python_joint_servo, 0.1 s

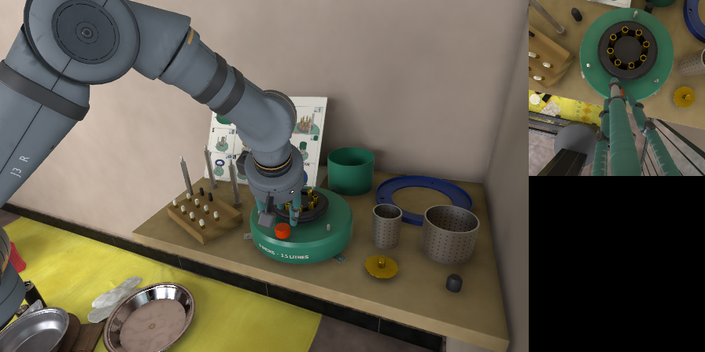R joints 43 -9 39 96 30 44 -133, 630 -271 121, 42 20 -88, 78 -58 24, 42. Torso joints 742. Base. Camera 123 -539 523, 76 45 -46, 46 -88 -11
arm.servo_j([0.753, -0.161, 0.679, 1.670, 0.519, 0.764, -2.329])
arm.gripper.move(0.042)
torso.move(0.742)
base.move(0.000, 0.000, 0.000)

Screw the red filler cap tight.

arm.servo_j([0.721, -0.171, 0.695, 1.558, 0.265, 0.864, -2.317])
